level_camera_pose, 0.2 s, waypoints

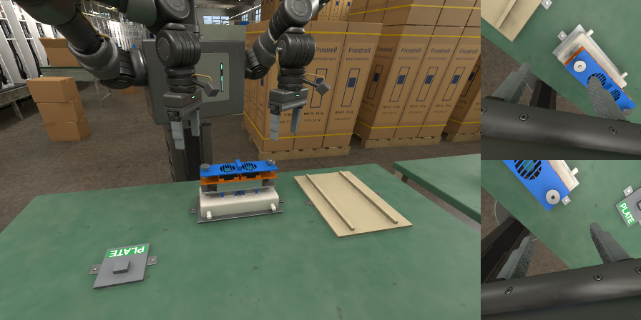R -133 233 540, 1 100 0, -26 0 -97, 79. L 130 233 593, 0 100 0, -74 -1 -68, 80. Base. Camera 472, 1 48 88, 100 -2 0
R467558385501600500474500403079 L532558398500600500426499432080 B500500500

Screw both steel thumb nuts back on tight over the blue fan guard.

R463555386500600500478500402079 L536555400499600500429500430080
